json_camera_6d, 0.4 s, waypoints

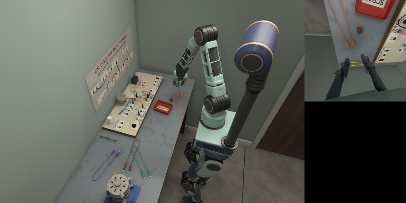R 205 -140 1657, 3 29 96, -100 0 3, 44. Base. Camera 1245, -2 -69 -72
{"arm": {"position": [0.205, -0.140, 1.657], "rotation": [-0.008, 0.958, -0.285, -0.999, 0.002, 0.035], "gripper": 0.044}, "base": [0.000, 0.000, 0.000]}

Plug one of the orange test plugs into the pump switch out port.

{"arm": {"position": [0.153, -0.155, 1.694], "rotation": [-0.001, 0.997, -0.080, -0.999, 0.002, 0.037], "gripper": 0.044}, "base": [0.000, -0.001, 0.000]}
